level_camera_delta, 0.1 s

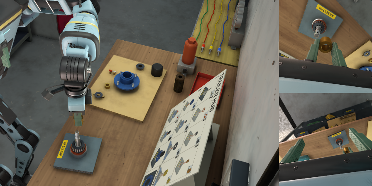R -368 661 719, 0 100 0, 36 0 93, 110. L -138 832 722, 0 100 0, -14 0 99, 29. Base. Camera 992, 5 70 71, 100 -7 0

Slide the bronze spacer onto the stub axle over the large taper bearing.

R500500500 L497502478499505499493 B500500500
